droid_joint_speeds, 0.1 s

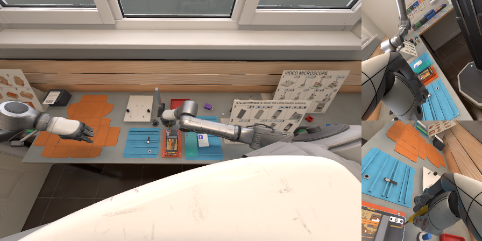R joints 16 32 -53 110 25 -54 7, 504 -68 114, 6 1 -100, 59 81 4, 4, tips 17 38 134, 26 58 135, 8 58 135, -11 38 70. L joints 53 78 -88 96 -38 57 67, 451 300 273, -6 -17 -98, 31 94 -17, 0, tips 23 -48 87, 19 -52 135, 6 -47 80, -11 -44 71. Torso joints 911. Base. Head -18 60. Camera 117 -18 830, 47 -16 -87, -31 -95 0

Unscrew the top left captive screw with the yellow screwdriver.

[0.83, 0.47, -0.61, -0.18, 1.75, 0.46, -1.57, 1.00, 0.000, 0.000, 0.000, 0.000, 0.000, 0.000, 0.000, 0.000, 0.000, 0.000, 0.000, 0.000, 0.00, 0.00, 0.00, -0.01, 0.00, 0.01, -0.01, 1.00, 0.000, 0.000, 0.000, 0.000, 0.000, 0.000, 0.000, 0.000, 0.000, 0.000, 0.000, 0.000, 0.000, 0.000, 0.000, 0.00, 0.00, 0.00]
